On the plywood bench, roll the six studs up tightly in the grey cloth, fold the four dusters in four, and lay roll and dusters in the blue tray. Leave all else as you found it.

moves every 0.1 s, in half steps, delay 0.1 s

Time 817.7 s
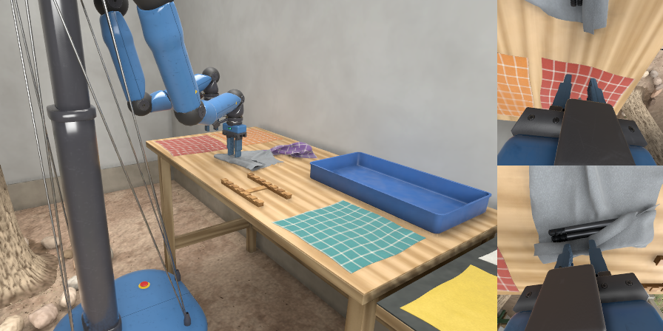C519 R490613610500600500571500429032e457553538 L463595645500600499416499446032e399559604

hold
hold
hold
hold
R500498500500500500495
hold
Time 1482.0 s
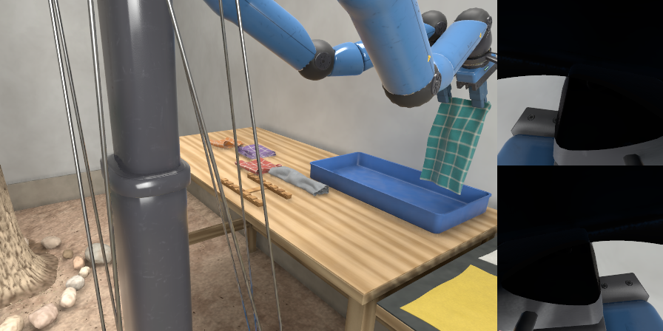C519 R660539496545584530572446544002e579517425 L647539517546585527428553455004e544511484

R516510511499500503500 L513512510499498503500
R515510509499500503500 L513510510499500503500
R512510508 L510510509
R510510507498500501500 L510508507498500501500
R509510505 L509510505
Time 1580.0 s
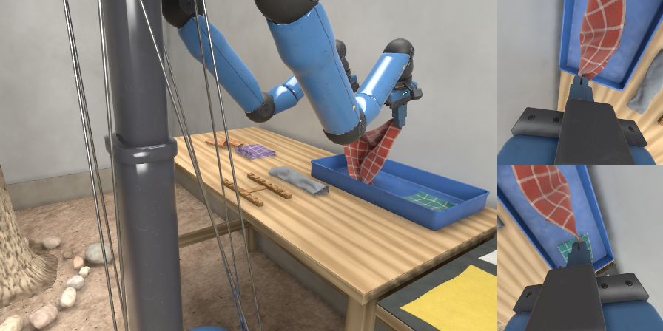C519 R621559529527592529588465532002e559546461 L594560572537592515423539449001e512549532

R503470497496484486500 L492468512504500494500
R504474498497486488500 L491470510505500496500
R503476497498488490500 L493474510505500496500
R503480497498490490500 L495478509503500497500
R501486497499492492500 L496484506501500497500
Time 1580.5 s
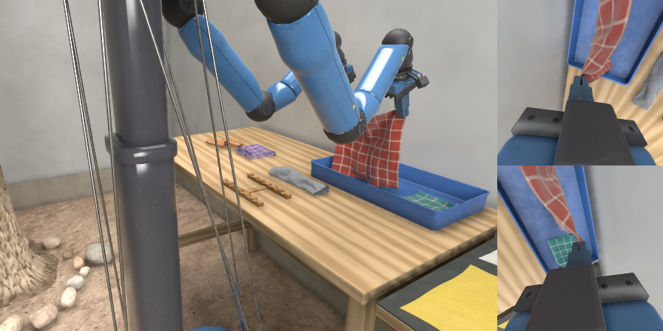C519 R622553528532590530579457544002e560546462 L592553574541590518425544450001e512548534

R499492498 L499490503
L500496500502500499500
hold
hold
hold
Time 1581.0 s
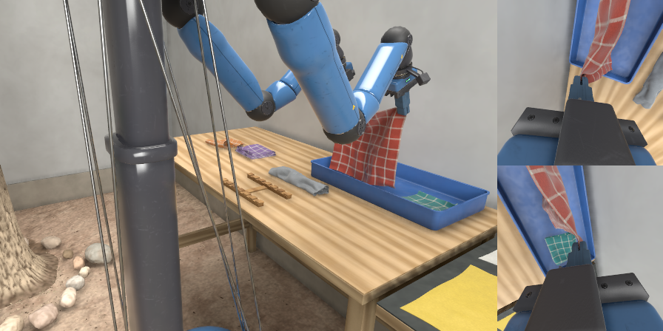C519 R622551528534589531576454547002e559546462 L592551575542589519426545450001e512548534

R500498500 L500498500
R500490500e501488502 L498488501e500490500
R500474500e500472500 L498474501e498474501
R499458498e501460502 L499458498e500460500
R499448498e503454503 L499448498e503456501
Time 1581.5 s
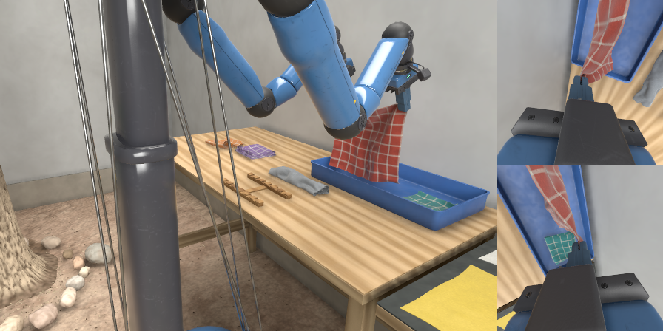C519 R623547528534589531576455547002e559543462 L592547576541589519426545450001e512545534

R499448498e503454503 L499448498e503456503
R500454500e501458502 L500454500e501458502
R500460500e500460500 L500460500e500460500
R500462500e500460500 L500462500e497462499
R500464500e499462498 L500464500e497462499
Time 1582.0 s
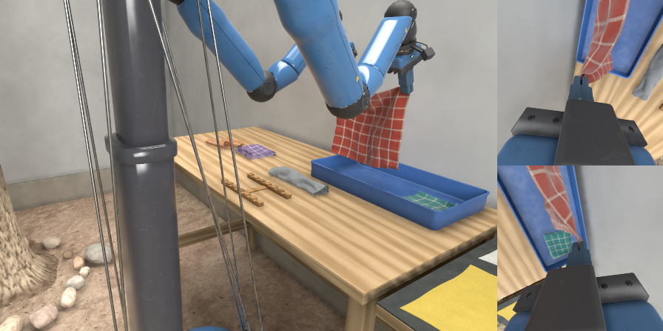C519 R623534528534589531576455547002e560531462 L592534575542589519426545450001e513533535

R497472499e497464497 L499472498e495466498
R497486499e497480497 L497486499e495480498
hold
hold
hold
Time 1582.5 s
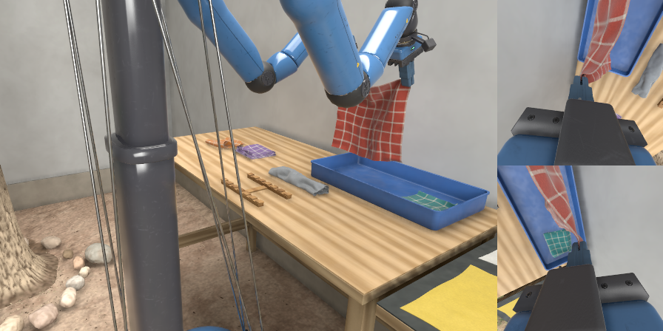C519 R622529528534589531576455547002e559524462 L592529575541589519426545450001e512526534

hold
hold
hold
hold
L500498500
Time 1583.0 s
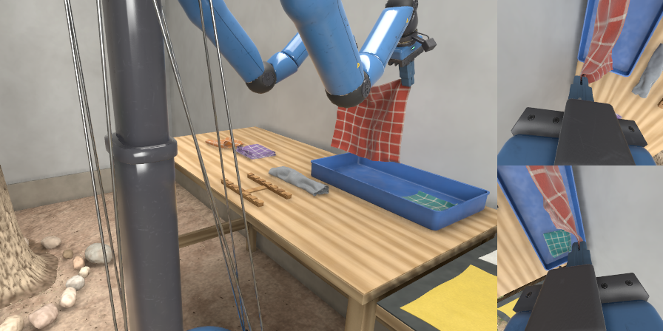C519 R623529528534589531576455547002e559524462 L592529575541589519426545450001e512526534

B499500500
B492497500
B480491501
B473487501
B476488500
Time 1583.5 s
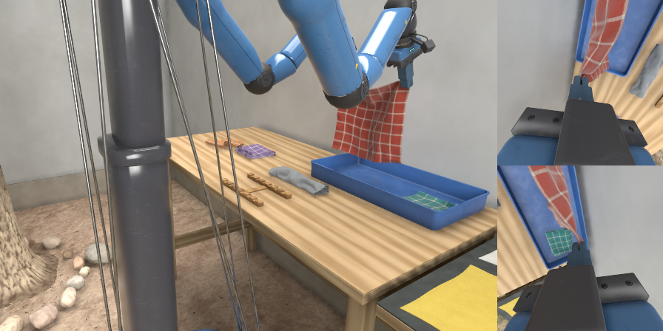C519 R620530525534589530576455547002e557524458 L589530572541589519426545450001e510526531

B487493499
B496492500
B501481500
B502467501
B502456501
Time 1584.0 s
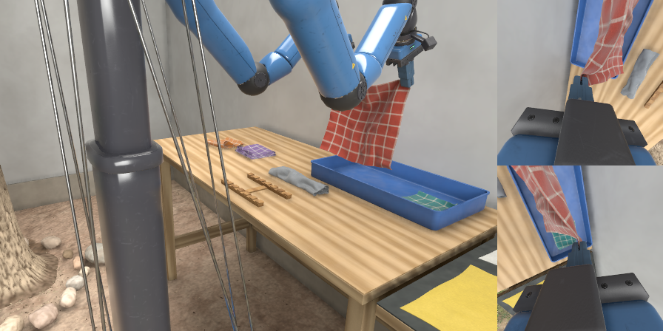C519 R618529515535589530576454547002e555524448 L587529562542589519426545450001e508526521

B500450500
B499450499
B499456499
B499467500
B500482501
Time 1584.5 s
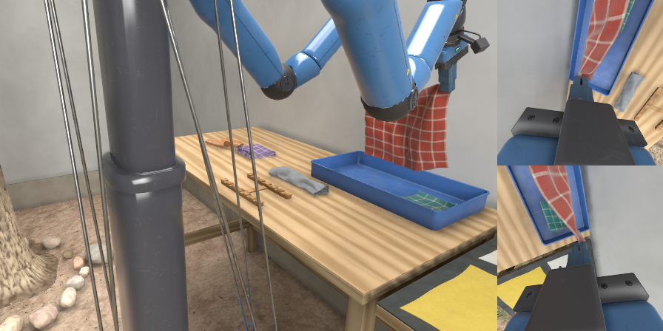C519 R634528489534588532576454546002e569524427 L603528536541589520426546451001e522526500

hold
hold
hold
hold
hold
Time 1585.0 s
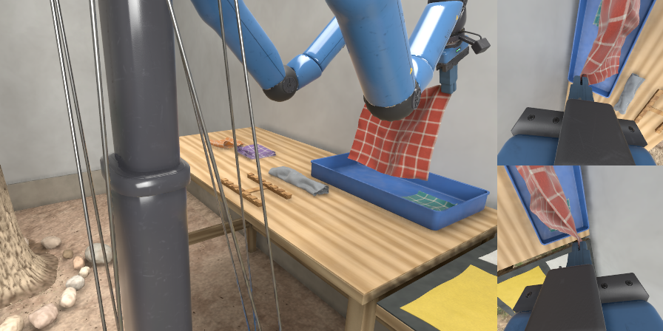C519 R634529492534589530576455547002e572524424 L603529539542589519426545450001e524526497

hold
hold
hold
hold
hold
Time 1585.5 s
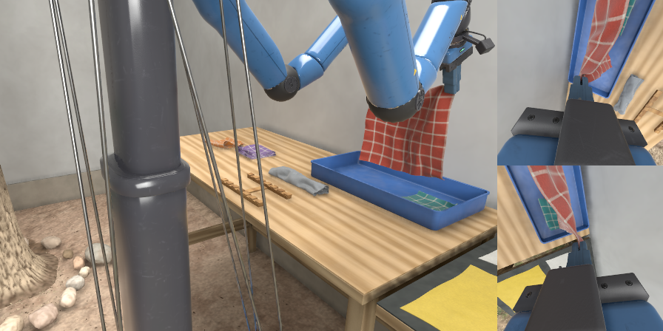C519 R635529490534589531576455547002e572524424 L604529537541589519426545450001e524526496

hold
hold
hold
hold
hold
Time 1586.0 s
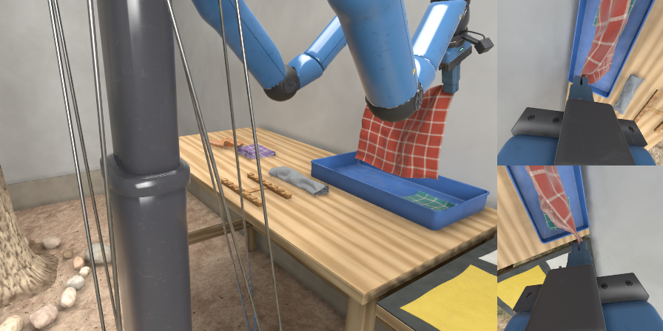C519 R635529490534589531576454547002e572524424 L604529537541589519426545450001e524526496

R492500497501498497500 L488500497501498497500
R485500491502496495500 L478500490502496495500
R479500487504494494500 L469500485506494493500
R476498484506494493500 L463498481506494493500
R475500483507494490500 L458500479505492491500
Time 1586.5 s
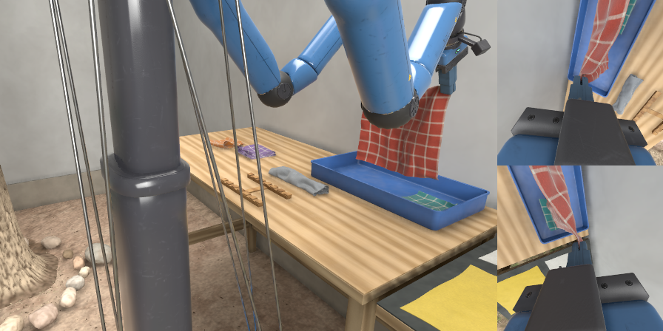C519 R631529488536587534573451548002e569527422 L599529535544587523430550449001e520530494

R473502483507492490500 L455500478507490490500
R471502484507490490500 L451502478508490492500
R469502483508490492500 L448502477508490492500
R469502483508490492500 L449502472508490492500
R469502483508488492500 L449502472508488492500
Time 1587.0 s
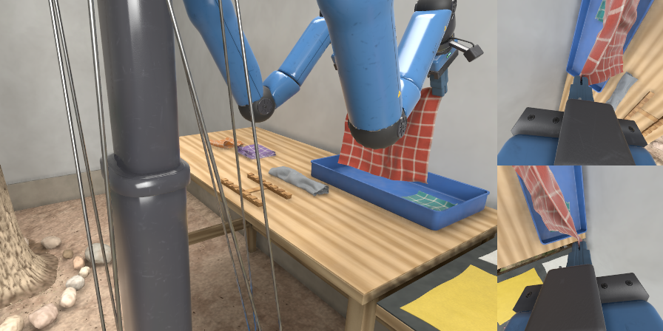C519 R624530483540581543564442550002e562535414 L586529529549581533439558447001e508539486

R470502482506488493500 L449504474506488493500
R474502485504490494500 L452504475504488494500
R475504489503490497500 L455504476503490497500
R478504490504488498500 L460504478504490498500
R482506493502488499500 L463506479502488499500
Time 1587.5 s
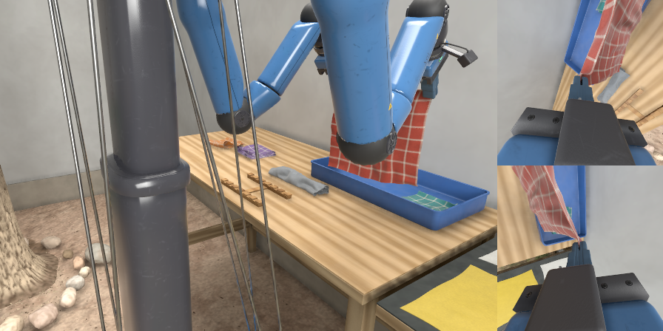C519 R616530479540576551555436553002e555540406 L572530522549577542448564444001e495545478

R484508494500488500500 L464508478500488500500
R484510494500488500500 L464510477498488501500
R484512494498488501500 L464512477498486501500
R483516496498486501500 L463516475501486502500
R484518498498486501500 L463518475501486502500
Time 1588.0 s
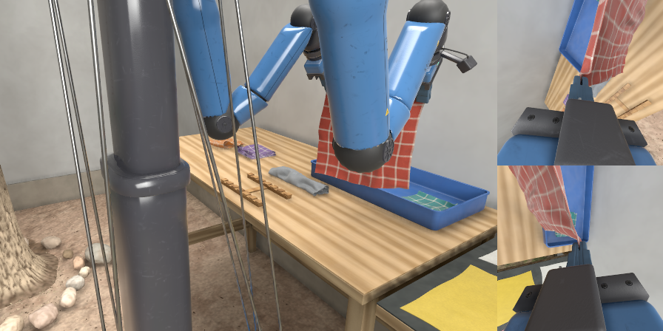C519 R611533478533577555549436559002e552542402 L562533515543577547455564438001e486547473

R486520497498486501500 L465520474498486501500
R486522497497486499500 L465520476498486501500
R487522499497486499500 L467520475499486503500
R486520502498486501500 L470522476497486503500
R487520501498486501500 L473522477496486502500
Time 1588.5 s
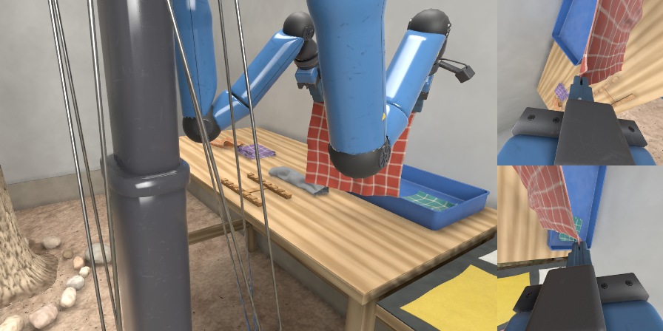C519 R607539478526578557540437567002e550544399 L553539508536578552463563432001e475548469

R489520500498488501500 L475520478498486501500
R490518502498490501500 L477518482499488503500
R492516501497490499500 L482516484498490501500
R494514501497492499500 L485514487498492501500
R496510502498494501500 L489512490498494501500
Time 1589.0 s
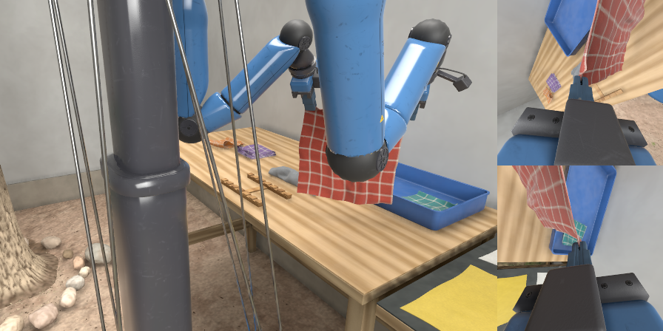C519 R605544478519579558533439572002e549544397 L546544503529579554470561427001e468548468

R498506501 L493506494498496501500
L497502499
hold
hold
hold
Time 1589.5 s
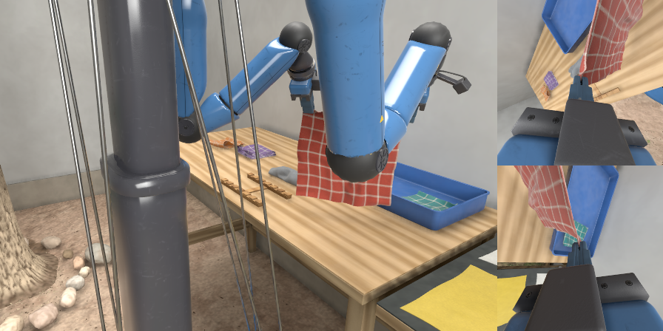C519 R604546478518579558532440573002e548544397 L545545502527580554471560426001e467548468

hold
L499500498
R501498497 L501500497
hold
hold
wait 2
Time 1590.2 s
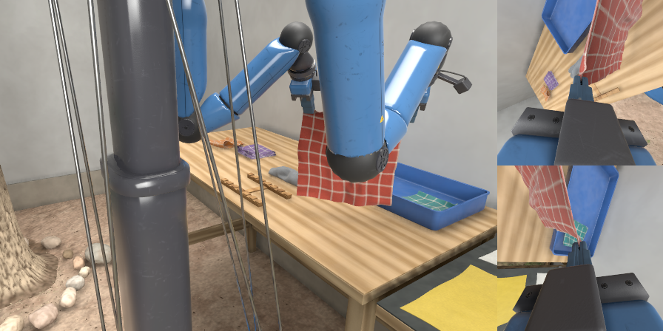C519 R604545478518579558532440573002e548544397 L546545502527580554471560426001e467548468

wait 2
R499510498 L499508498
R498520496 L497518497
R499526492 L495526493
R498528490 L494528492
R497528488 L493528490
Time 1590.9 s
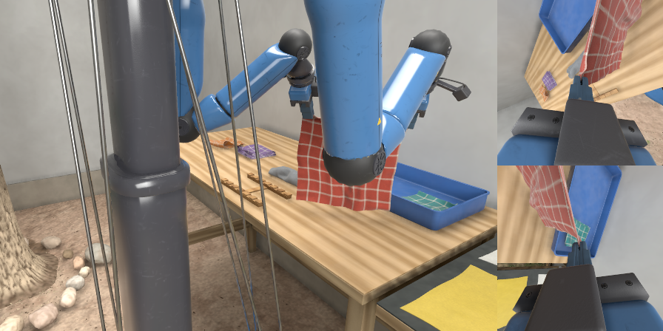C519 R604550477518579558532440573002e547545395 L545550501527580554471560426001e464548468

R496526486 L494526487
R495522485 L494522485
R492516482 L492518482498500501500
R490514478497500499500 L489516479
R491514474496500500500 L489514474496500502500
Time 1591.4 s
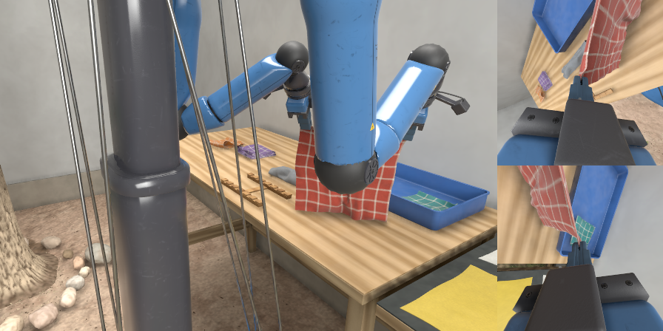C519 R603556473518580558532440573002e542547390 L543556497527580554471560425001e457547469

R490512472496498502500 L488512473
R490512472 L488512473496500502500
R490508476496500502500 L490508476
R492506482 L492504482
R498502490 L496502491498498501500
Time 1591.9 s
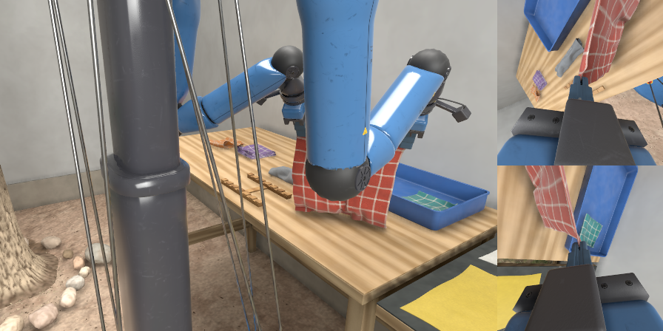C519 R600559466517581555533442575002e538548385 L540559490526581552471558424001e454546471

hold
hold
hold
hold
hold
